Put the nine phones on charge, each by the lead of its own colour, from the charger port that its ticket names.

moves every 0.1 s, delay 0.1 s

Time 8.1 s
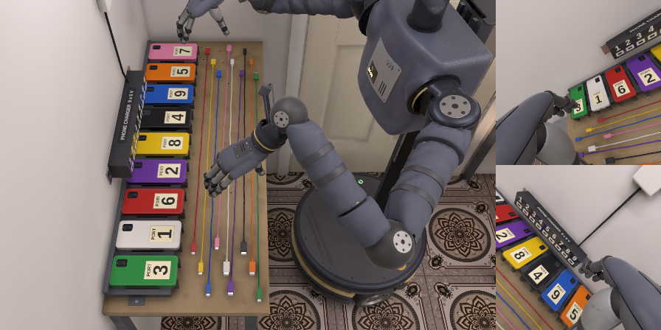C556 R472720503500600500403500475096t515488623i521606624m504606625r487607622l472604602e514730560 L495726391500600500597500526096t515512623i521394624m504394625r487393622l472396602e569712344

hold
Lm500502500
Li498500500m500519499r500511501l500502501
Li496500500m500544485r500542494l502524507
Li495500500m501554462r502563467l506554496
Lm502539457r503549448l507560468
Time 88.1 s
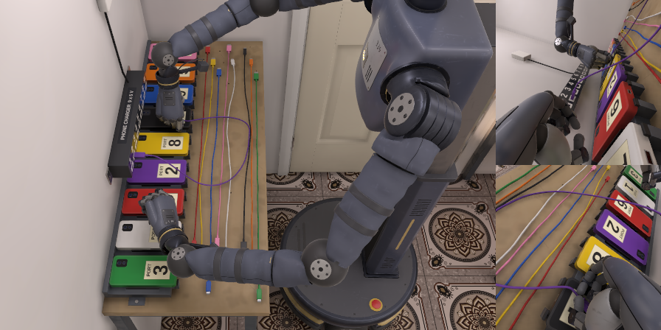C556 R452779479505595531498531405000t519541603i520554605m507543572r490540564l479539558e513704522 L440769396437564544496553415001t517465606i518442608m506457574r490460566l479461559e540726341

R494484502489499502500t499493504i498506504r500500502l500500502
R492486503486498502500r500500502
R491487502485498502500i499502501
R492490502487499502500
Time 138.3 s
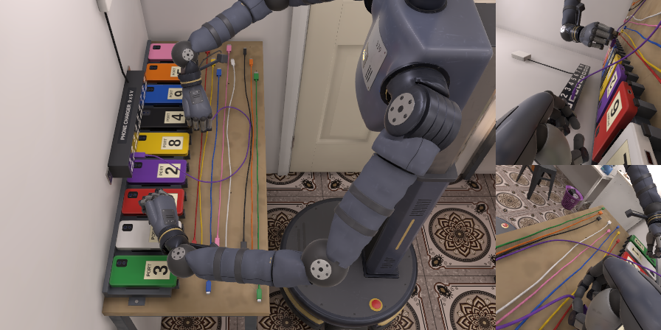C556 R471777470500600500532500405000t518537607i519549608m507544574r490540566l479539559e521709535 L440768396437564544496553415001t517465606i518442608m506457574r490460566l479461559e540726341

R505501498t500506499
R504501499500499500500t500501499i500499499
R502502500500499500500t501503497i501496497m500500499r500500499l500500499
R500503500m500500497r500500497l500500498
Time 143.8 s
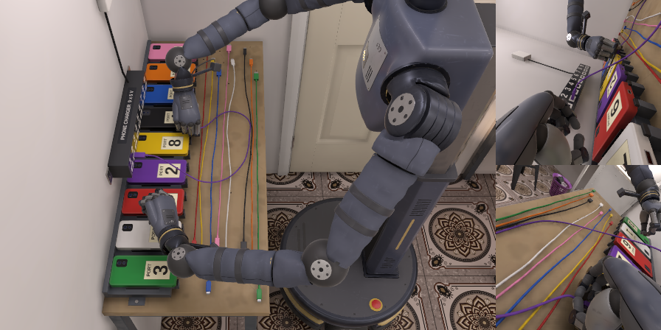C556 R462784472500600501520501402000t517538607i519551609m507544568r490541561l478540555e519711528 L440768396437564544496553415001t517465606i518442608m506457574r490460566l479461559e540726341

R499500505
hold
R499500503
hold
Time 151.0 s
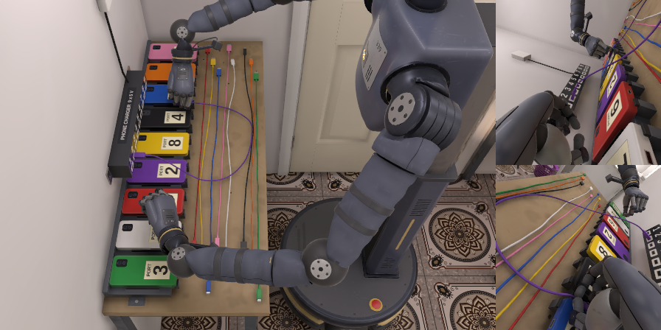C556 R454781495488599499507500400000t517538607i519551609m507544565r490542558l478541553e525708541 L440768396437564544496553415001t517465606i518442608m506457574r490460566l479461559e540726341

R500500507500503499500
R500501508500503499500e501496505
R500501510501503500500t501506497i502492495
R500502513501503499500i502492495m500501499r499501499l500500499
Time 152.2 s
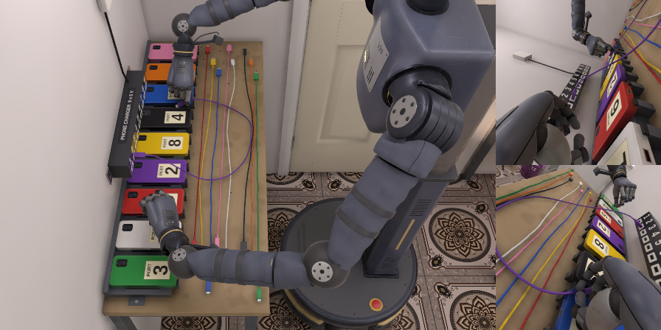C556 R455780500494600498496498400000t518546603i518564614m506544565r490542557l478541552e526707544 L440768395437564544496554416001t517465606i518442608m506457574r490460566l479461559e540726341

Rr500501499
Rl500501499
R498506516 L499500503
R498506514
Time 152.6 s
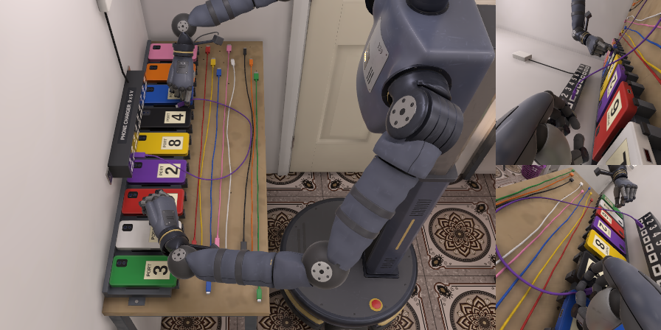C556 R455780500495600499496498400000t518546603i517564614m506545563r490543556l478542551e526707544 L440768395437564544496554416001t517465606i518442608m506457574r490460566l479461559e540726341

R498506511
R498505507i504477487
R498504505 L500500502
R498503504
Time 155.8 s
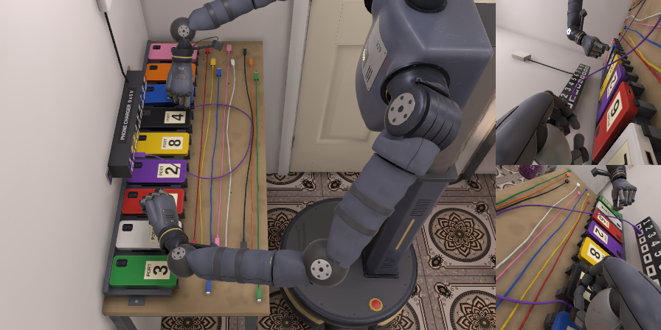C556 R455776491495600500495500400000t518541605i520550608m506545563r490543556l478542551e525706543 L440768396437564544496553415001t517465606i518442608m506457574r490460566l479461559e540726341

R501497495t499500500i500499498r500500499e499496501
Rm500499502r500499501l501499502
Ri501499498m500499504r500498503l501499503
Rm500499504r500499504l501499503
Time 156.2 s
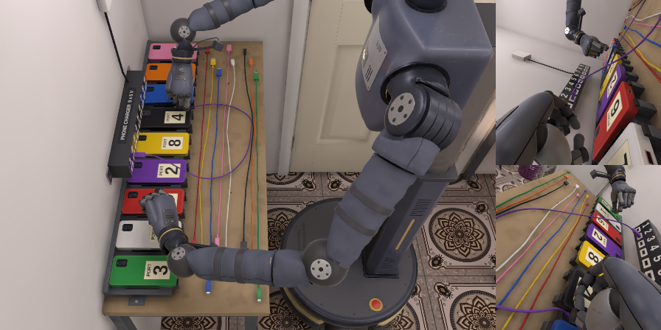C556 R455775489495600500495500400000t517540605i520551608m506545563r490543556l478541551e525705543 L440768396437564544496553415001t517465606i518442608m506457574r490460566l479461559e540726341

R500499500m500500503r500499502
R497496500500499499500t500498501i500501499m500500503r500500502l501499502
R494491500500498498500t500495501i499505499m500499505r500500502l501499504
R490486500500497498500t500494502i499507500m500500506r500497504l500500504
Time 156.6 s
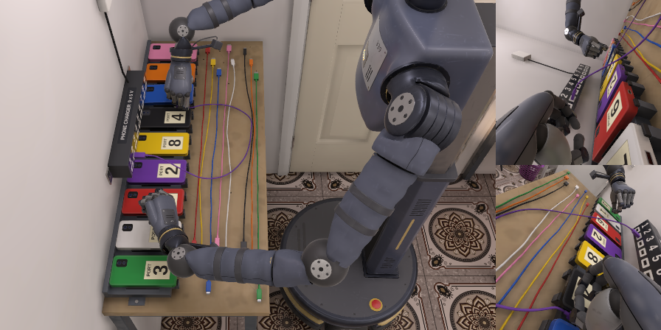C556 R455774489496600500496500400000t517540605i520553608m506544568r490542560l479540554e524705543 L440768396437564544496553415001t517465606i518442608m506457574r490460566l479461559e540726341

R487484500500497497500m500500505r500497504l500500503
R488486499500498497500i499503501r500499503
R492490500500498498500l500500501
R496494501r500501501l500499501
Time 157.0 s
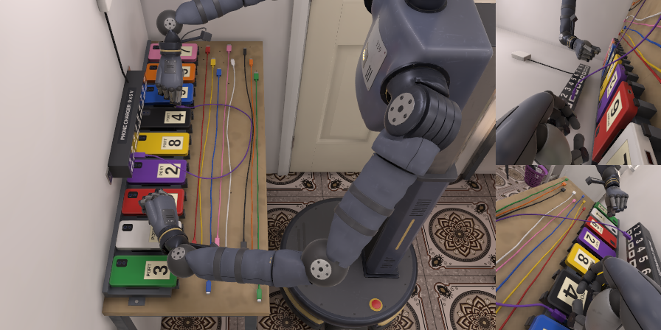C556 R450768489500600500500500400002t517535606i518559608m506544574r490539564l479540558e519702538 L440768396437564544496553415001t517465606i518442608m506457574r490460566l479461559e540726341

Rr500501501
Rr500501501
Rt500501500l501500501
R501500500t500504500i500496500r500500501
R505503505500501500500t500504500i500495500
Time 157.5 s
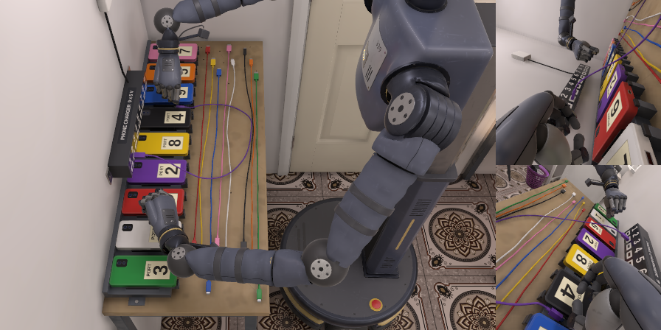C556 R449767489500600500501500400002t517534607i518559608m506544574r490540566l479539559e518701537 L440768396437564544496553415001t517465606i518442608m506457574r490460566l479461559e540726341

R510506511500502500500i501495500
R515510517500503501500t500502500i501495499
R520513522500504501500
R522513524500505502500t500503500
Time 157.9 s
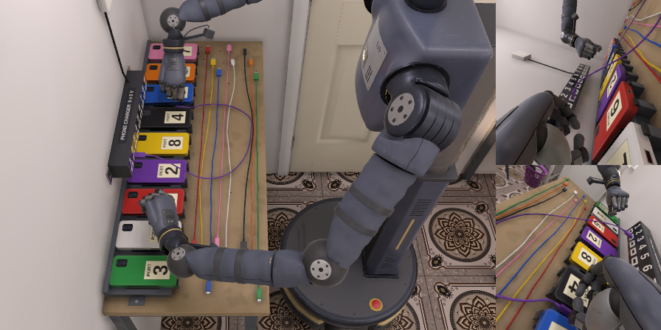C556 R453769494499600500498500400000t517538607i519554608m506544574r490540566l479539560e522703542 L440768396437564544496553415001t517465606i518442608m506457574r490460566l479461559e540726341

R520513523500505502500t500504500e523501525
R515514519500504501500t500500499i500500499e516501516
R510515515t500502498i500497498m500500499r500500498l500500498e511503508
R503515511500501500500m500500497r500500497l500500497
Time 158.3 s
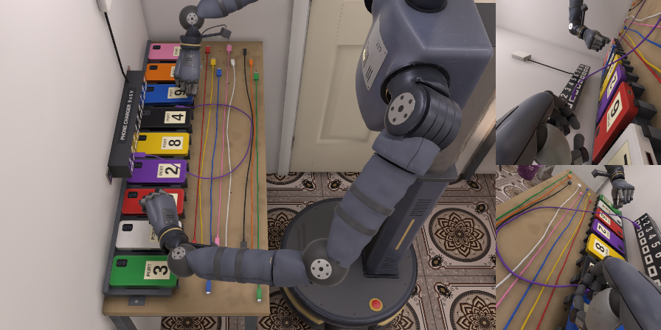C556 R461775503497600500491500400000t517540607i519553608m506544574r490540566l479539560e532704552 L440768396437564544496553415001t517465606i518442608m506457574r490460566l479461559e540726341

R498515508t502509495i502491495r500500497
R495510504t501506497i501495497m500500497r500500497l501500497
R495506502t500501500i500499500m500500497r500500497
R495503501t500501499m500500497r500500497l500500498
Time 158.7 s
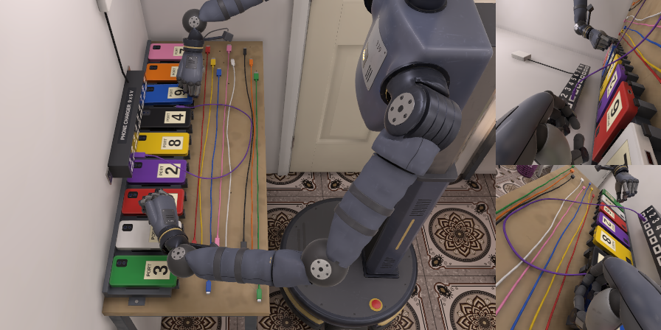C556 R461781507497600500490500401000t517541606i519551607m506544571r490540563l479539557e533706551 L440768396437564544496553415001t517465606i518442608m506457574r490460566l479461559e540726341

R495501500m500500497r500501498l500501498
R496501499l500501499
R496501500m500500499
Rm500500501l500500501
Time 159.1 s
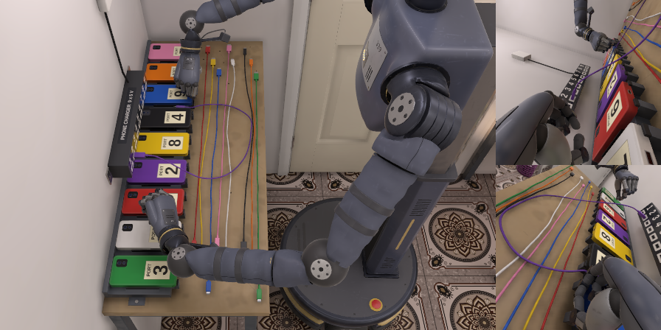C556 R460782507497600500490500400000t517540606i519551607m506544567r490541560l479540554e531707549 L440768396437564544496553415001t517465606i518442608m506457574r490460566l479461559e540726341

R496501501t501501499r499501501
hold
hold
R498501501i500500499
R501501500t500499499i500503500m500500502r500500501l500499501
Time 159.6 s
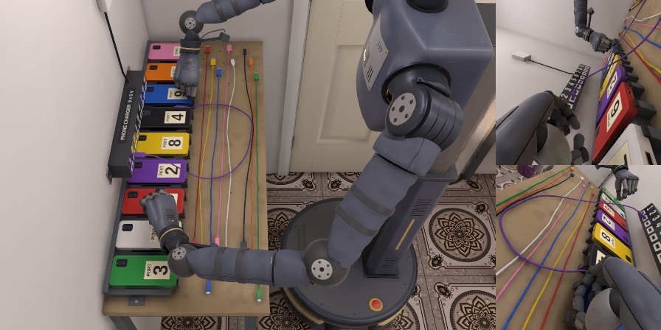C556 R459782507497600500491500400000t518539606i519551607m506544568r490541561l478540555e531707548 L440768396437564544496553415001t517465606i518442608m506457574r490460566l479461559e540726341

R504500500t500495500i499509501m500499503r500499503l500500502
R507498499t500493501i499511501m500499504r500499505l500500502
R509494497500498499500i499509501m500499503r500499503
R508490494500495499500m500501503r500500502l500500502
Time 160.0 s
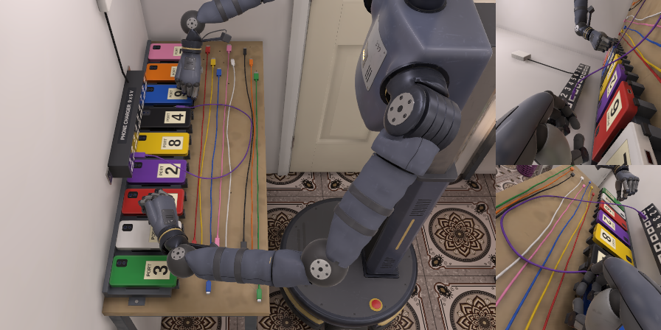C556 R461782507497600500490500401001t518535606i519559608m507543571r490540564l478540557e532707550 L440769396437564544496553415001t517465606i518442608m506457574r490460566l479461559e540726341

R503487491500492498500i499501500r500500501
R500486487500490497500
R497488483500490498500i500499500
R496492480500490499500l501499501
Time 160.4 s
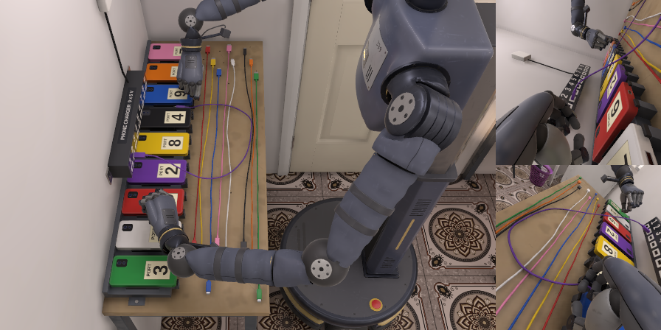C556 R463777503500600500501500400006t518532606i518563608m507544574r490540566l478540559e530705549 L440768396437564544496553415001t517465606i518442608m506457574r490460566l479461559e540726341

R497495483500491500500
R498497488500494500500
R498498494500497500500
hold
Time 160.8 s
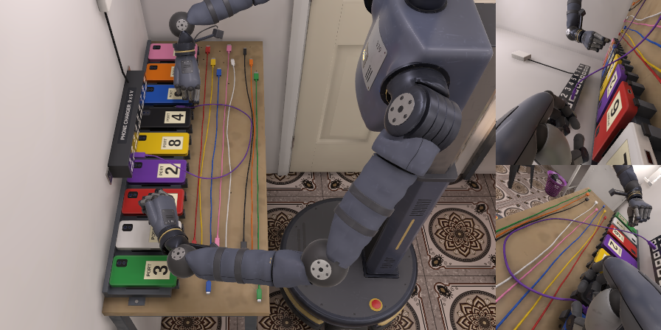C556 R461774496500600500514500401006t518532606i518562608m507544574r490540566l479539560e525705544 L440768396437564544496553415001t517465606i518442608m506457574r490460566l479461559e540726341

hold
hold
R502503500499498503500
R504506500498496506500
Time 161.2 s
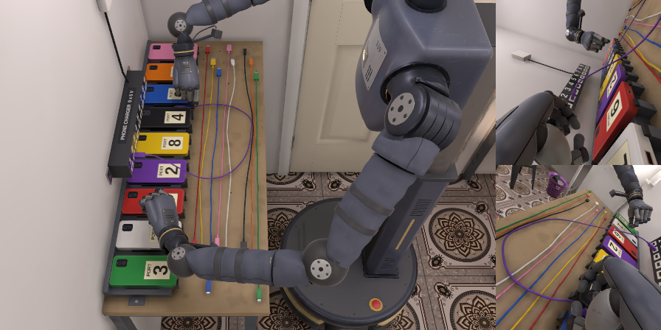C556 R461774496500600500515500401006t518532606i518562608m507544574r490540566l479539560e525705543 L440768396437564544496553415001t517465606i518442608m506457574r490460566l479461559e540726341

R505510500498494510500e510503509
R506513501497493512500e511505510
R505513501497493510500
R503512501498495508500
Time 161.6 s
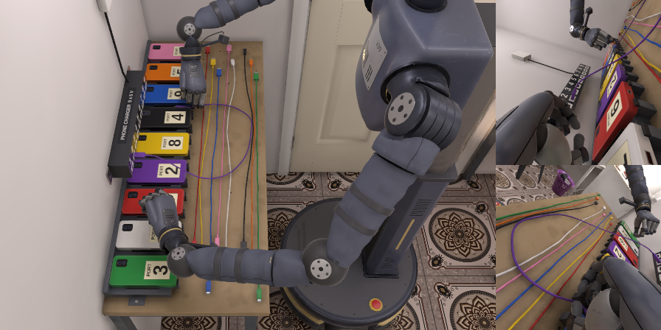C556 R463779496485599496524499403006t518532606i518562608m507544574r490540566l479539560e529706547 L440768396437564544496553415001t517465606i518442608m506457574r490460566l479461559e540726341

R501511500
R501511500500499501500
R500508499
R500505500
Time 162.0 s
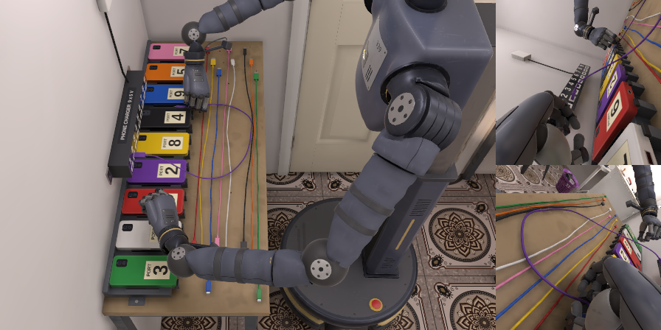C556 R463784495480598494528500404006t518532606i518562608m507544574r490540566l479539560e531709547 L440768396437564544496553415001t517465606i518442608m506457574r490460566l479461559e540726341

R500503501
R501501500
hold
Rt500504500i500496500
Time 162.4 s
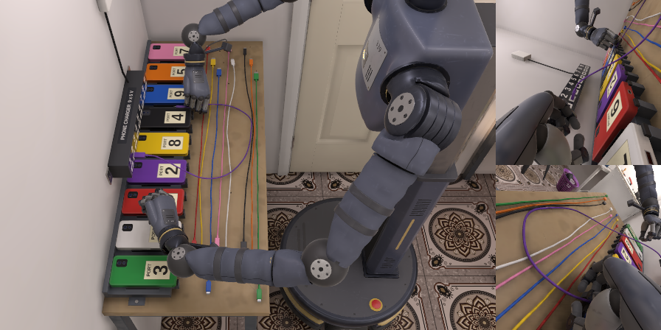C556 R463785495480598494528500404006t518532606i518562608m507544574r490540566l479539560e531710546 L440768396437564544496553415001t517465606i518442608m506457574r490460566l479461559e540726341

Rt500505500
Ri501495500
Ri501495500
Rt500501500i501495500
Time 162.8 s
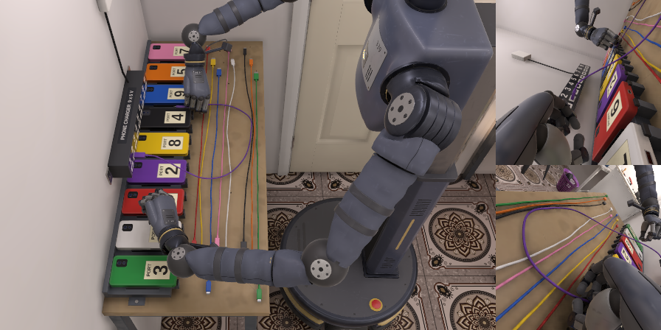C556 R463785495480598494528500404000t518536607i519558608m507544574r490540566l479539560e531710546 L440768396437564544496553415001t517465606i518442608m506457574r490460566l479461559e540726341

Rt500501500i500495500
Rt500502500i500495499
Rt500503500i501495499
Rt500505499i501495498
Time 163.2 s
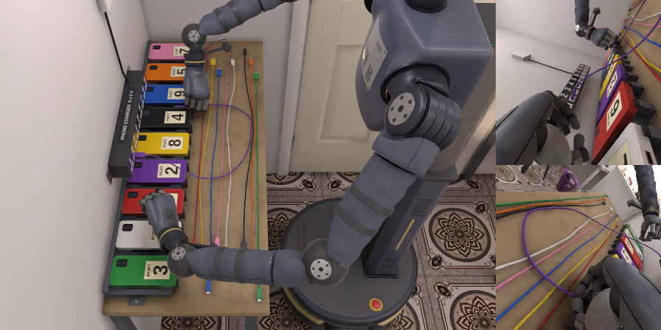C556 R463785495480598494528500404000t518537607i519552609m507544574r490540566l479539560e531710546 L440768396437564544496553415001t517465606i518442608m506457574r490460566l479461559e540726341

Rt500505499i501495498
Rt500502498i500497498
Rt500505496i501495496m500500498r500500498l500500498
Rt500506496i501494495m500500497r500500497l501500497
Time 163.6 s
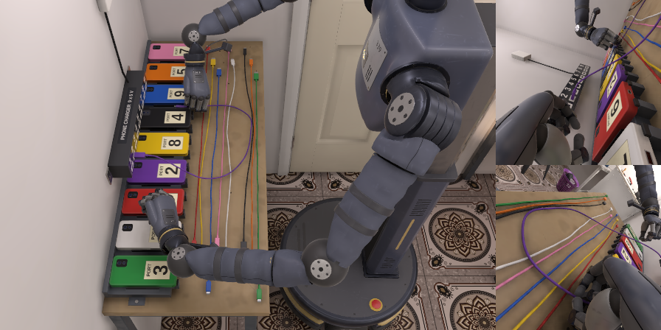C556 R463785495480598494528500404000t518538607i519552609m507544574r490540566l479539559e531710546 L440768396437564544496553415001t517465606i518442608m506457574r490460566l479461559e540726341

Ri501494496m500500497r500500497
Rm500500497r500500497l501501497
R500497501500501500500m500500497r500500497
R500494501500503499500m500500497r500500497l500500498
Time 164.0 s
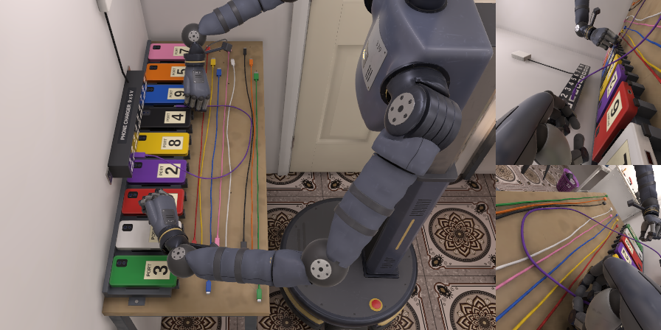C556 R463785495480598494528500404000t518538607i519551608m507544570r490540562l479540556e531710546 L440768396437564544496553415001t517465606i518442608m506457574r490460566l479461559e540726341

R500491502500505499500m500500497r500500497l500500498
R500488502501506499500m500500497l500500498
R500487502501506499500m500500497r500501497l500501498
R500488502500505498500m500500497l500501498
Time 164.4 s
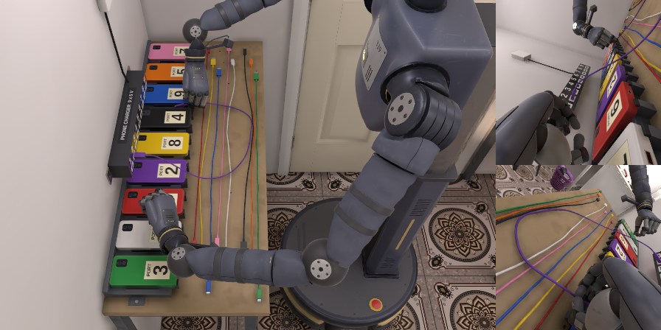C556 R463780496481598496520500402000t518538607i519551608m507544566r490540559l479540553e532708549 L440768396437564544496553415001t517465606i518442608m506457574r490460566l479461559e540726341

R500490502500504498500
R500493502500503499500m500501498r500501499l500501499
R500496501500502500500
Rr500501499
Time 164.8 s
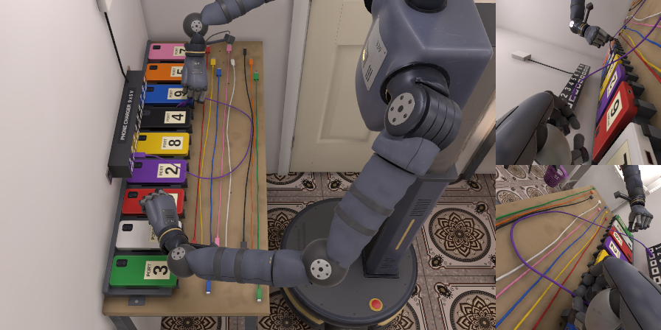C556 R463777497483599497515500401000t518538607i519551608m507545563r490541557l478541551e533706551 L440768396437564544496553415001t517465606i518442608m506457574r490460566l479461559e540726341

Rr499501499
Rr499502499
hold
R500497499500501501500
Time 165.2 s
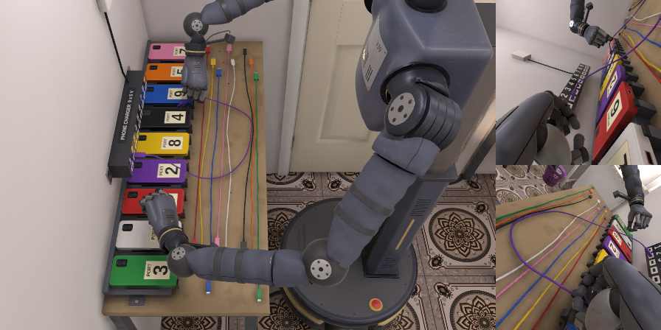C556 R463777497483599497514500401000t518538607i519551608m507545563r490543556l478542551e533706551 L440768396437564544496553415001t517465606i518442608m506457574r490460566l479461559e540726341

R500492499500501502500
R499487498500502504500
R498485497500502504500
R496487494502503504500e499491505
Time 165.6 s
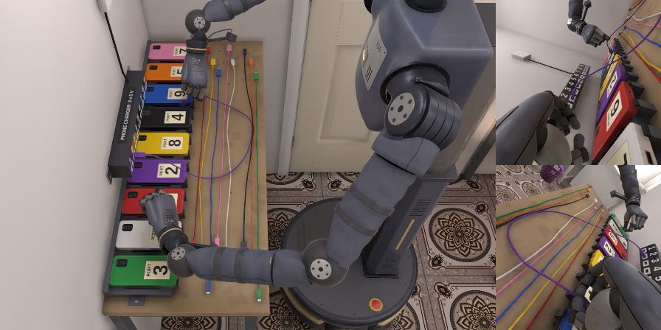C556 R463773496479598498512501401000t518538607i519551608m507545563r490543556l478542551e534705553 L440768396437564544496553415001t517465606i518442608m506457574r490460566l479461559e540726341

R492491490504504504500
R489495487506505503500
R488498484507505502500
R487499483508505502500
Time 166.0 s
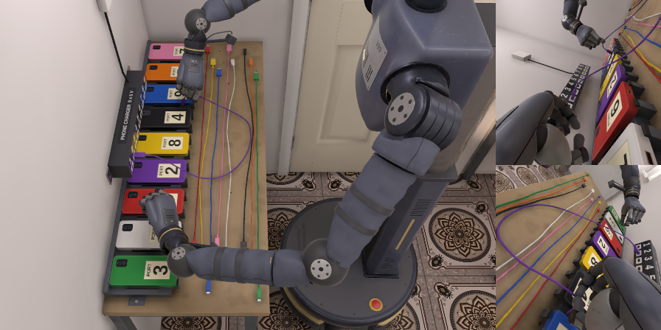C556 R459769492474596506506508400000t518538607i519551608m507545563r490543556l478542551e532702553 L440768396437564544496553415001t517465606i518442608m506457574r490460566l479461559e540726341

R487499484508505502500
R489499487507504502500
R493500491505503502500
R497500496
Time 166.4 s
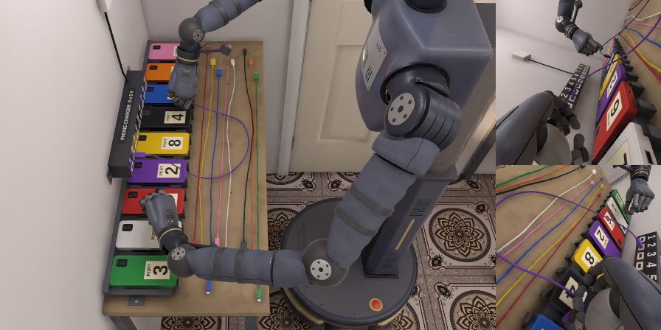C556 R453769486473594519499519402000t518538607i519551608m507545563r490543556l478542551e526701547 L440768396437564544496553415001t517465606i518442608m506457574r490460566l479461559e540726341

R499499499
hold
hold
hold
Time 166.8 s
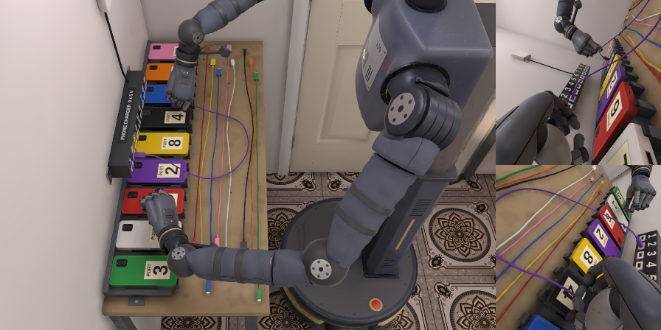C556 R453769486472594520498520402000t518538607i519551608m507545563r490543556l478542551e525701546 L440768396437564544496553415001t517465606i518442608m506457574r490460566l479461559e540726341

hold
hold
R501502498500501499500
R501503495501503499500
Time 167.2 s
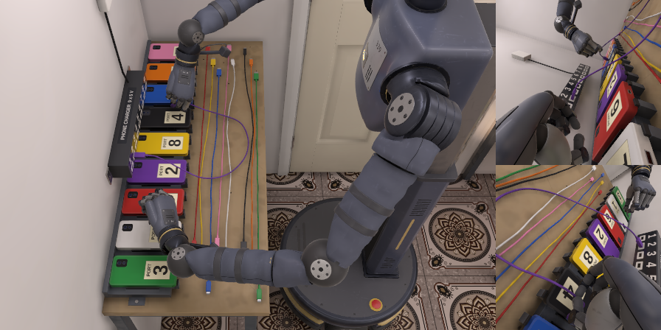C556 R453769486472594520498520402000t518538607i519551608m507545563r490543556l478542551e525701546 L440768396437564544496553415001t517465606i518442608m506457574r490460566l479461559e540726341

R500505492501505499500
R500505489500507498500
R501506489501507498500
R501506489501507498500
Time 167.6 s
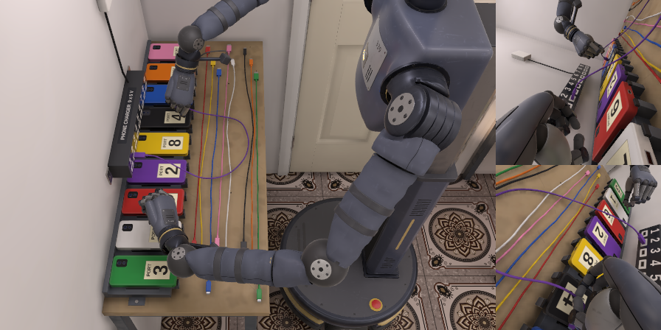C556 R453771482477595523490521403000t518538607i519551608m507545563r490543556l478542551e523702544 L440768396437564544496553415001t517465606i518442608m506457574r490460566l479461559e540726341

R501507490500507498500
R501508492499506497500
R501507493499505497500
R500507494499505497500
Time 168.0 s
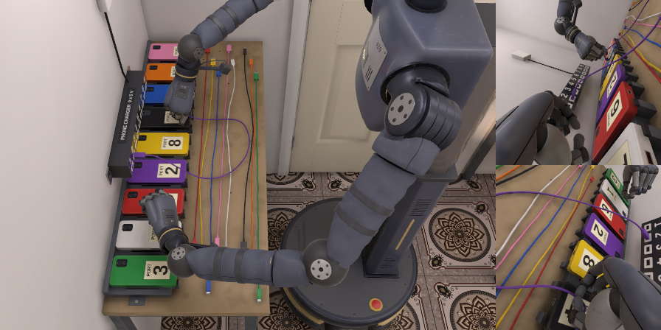C556 R454774478483595524481521404000t518538607i519551608m507545563r490543556l478542551e522704540 L440768396437564544496553415001t517465606i518442608m506457574r490460566l479461559e540726341

R500507494498505497500
R501507494497504496500
R501507495496504496500
R500506497496503497500
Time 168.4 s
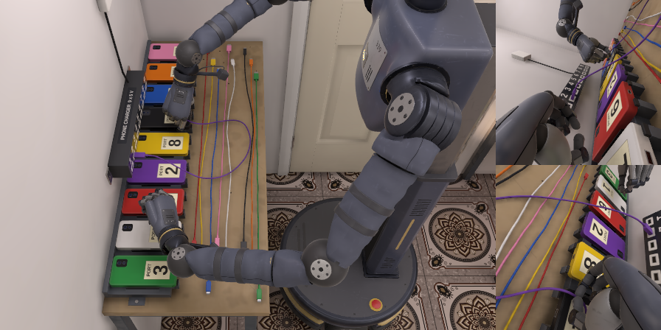C556 R454778475490597522476519405000t518538607i519551608m507545563r490543556l478542551e521706537 L440768396437564544496553415001t517465606i518442608m506457574r490460566l479461559e540726341

R499504498497502497500
R500503498497502498500
hold
hold
